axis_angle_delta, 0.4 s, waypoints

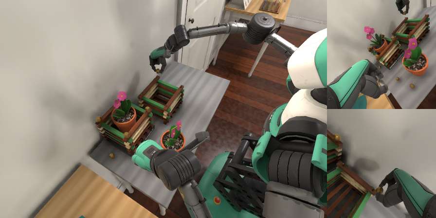R 669 -1 972, 0 0 -100, 97 22 0, 7, tips 15 31 124, 16 61 125, 7 45 63, -10 43 56, -22 42 51. L 381 380 1002, 0 0 -100, -98 17 0, 11, tips 15 -28 124, 15 -66 126, 6 -43 74, -10 -40 66, -21 -39 60. Base. Camera 242 513 1514, 37 -49 -79, -80 -60 0

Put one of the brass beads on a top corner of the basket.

right position: 0.3 0.9 -0.2; rotation: 0.54 -0.84 -0.06 0.3; gripper: 0.0; thumb: 0.2 1.6 -0.5; index: 0.3 -1.6 -0.6; middle: 0.0 -0.1 0.0; ring: 0.0 0.0 0.0; little: 0.0 0.0 0.0
left position: 0.0 0.0 0.0; gripper: 1.2; thumb: 0.0 -0.1 0.0; index: 0.0 0.1 0.0; middle: 0.0 0.0 0.0; ring: 0.0 0.0 0.0; little: 0.0 0.0 0.0
base: 0.0 0.0 0.0
